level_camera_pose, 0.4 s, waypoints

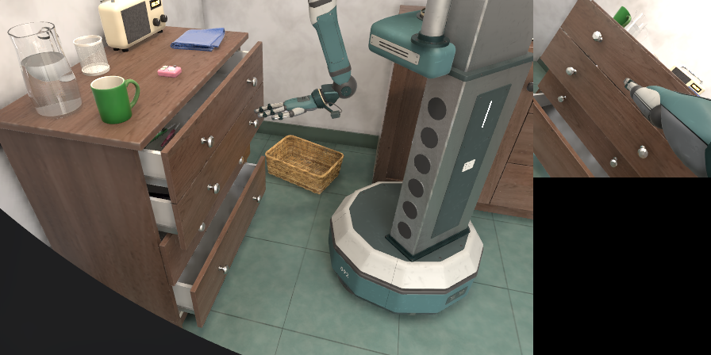R 45 696 1166, -41 91 0, -91 -41 2, 28, tips 55 104 74, 27 141 101, 4 153 103. Camera 1325, -1 61 79, 100 2 0
R511674542459591500409459502028t500500500i500500500m500500500

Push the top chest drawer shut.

R496670548461592503408461505028t500500501i501503496
